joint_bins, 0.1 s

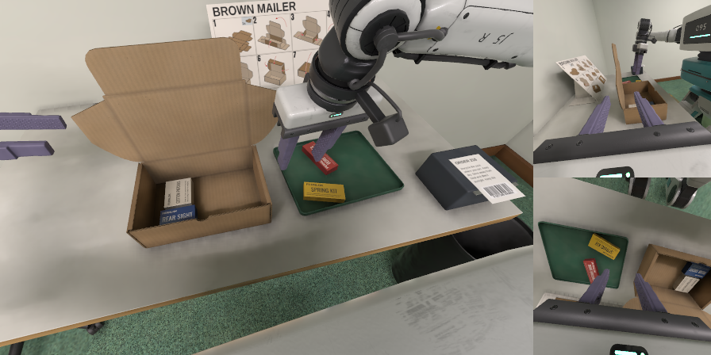R joints 99 48 -83 128 -92 93 -103, 404 -162 925, 26 2 -96, -4 100 1, 60. L joints 60 51 -46 57 -36 97 -85, 521 253 982, -5 -98 -17, -100 5 0, 56. Torso joints 272. Base. Head -16 52. Camera 142 -21 1234, 59 -17 -79, -27 -96 0

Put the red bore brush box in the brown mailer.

125 142 128 126 126 125 108 116 128 128 128 128 128 128 128 111 128 128 128 128 128 128
